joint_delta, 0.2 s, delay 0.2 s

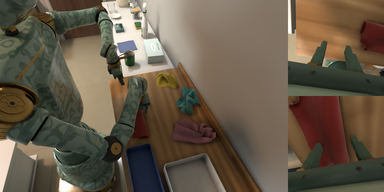R joints 54 16 -66 94 95 -126 17, 435 -54 38, 0 0 -100, 100 4 0, 66. L joints 87 41 -101 129 93 -99 122, 373 142 103, 19 1 -98, 0 -100 -1, 41. Torso joints 357. Base. Camera 371 -551 767, 12 63 -77, 98 -20 -1

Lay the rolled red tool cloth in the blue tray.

R478495501482457530469500 B500500500
